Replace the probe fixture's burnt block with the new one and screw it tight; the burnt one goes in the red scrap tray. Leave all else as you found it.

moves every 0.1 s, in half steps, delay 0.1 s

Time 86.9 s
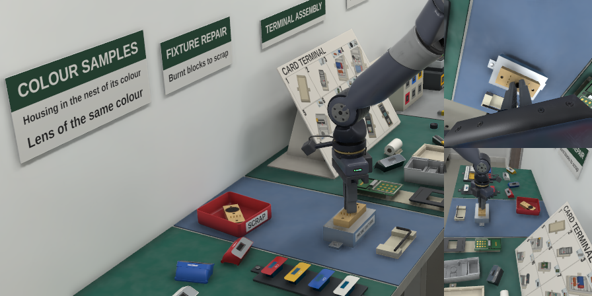C522 R558688605500600500506500600008e604566573

R498500501500604500500
R498500501502602499500
R498500501502602499500
R498500501502602499500
R501500502502604499500
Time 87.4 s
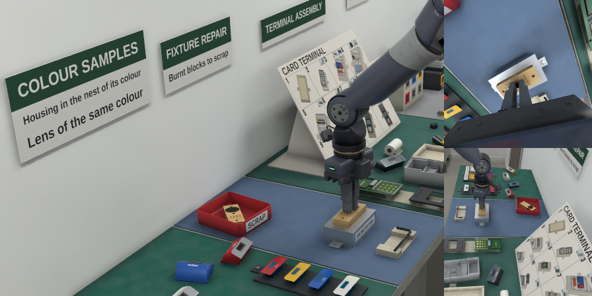C522 R558688605500600500586500551008e604566573

R501500502502600499500
R501500502502602499500
R501500502502604499500
R501500502502602499500
R501500502502602499500
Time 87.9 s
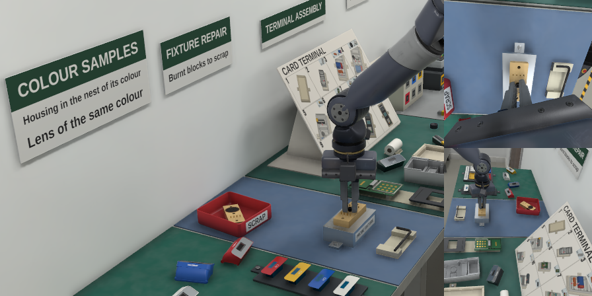C522 R558688605500600500590500457008e604566573

R501500502502602499500
R501500502502604499500
R501500502502604499500
R503500501502604499500
R503500501502602499500
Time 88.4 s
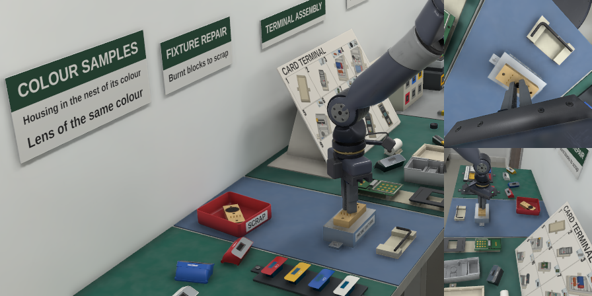C522 R558689605500600500515500401008e604566573

R502500499501596497500
R502500499501560497500
hold
R502500499500502500500
hold
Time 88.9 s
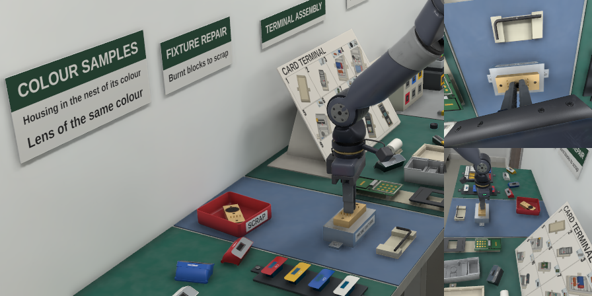C522 R558689605500600500461500408008e604566573

hold
R502500499500456500510
R502500499500414500506
R502500499500400500500
R500498500498398501500
R500498500498398501500
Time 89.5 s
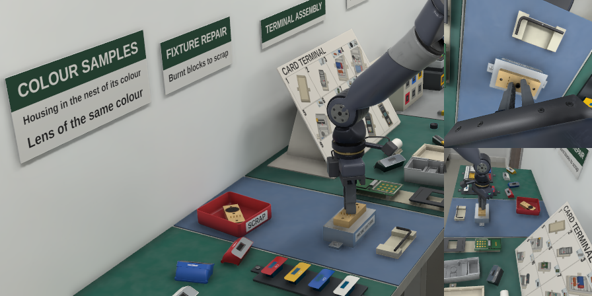C522 R558689605500600500520500402014e604566573

R501498502501396502500
R502498499501398502500
R502498499498396501500
R502498499498398501500
R500498500500398500500
